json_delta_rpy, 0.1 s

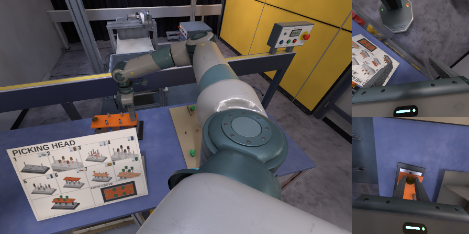R 577 -514 118, 0 0 -100, -61 79 0, 29. L 498 155 366, 0 0 -100, 0 100 0, 128. Base. Head -62 45. Camera 94 -74 722, 33 -63 -70, -89 -46 0

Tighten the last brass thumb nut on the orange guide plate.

{"right": {"grip": 0.00}}
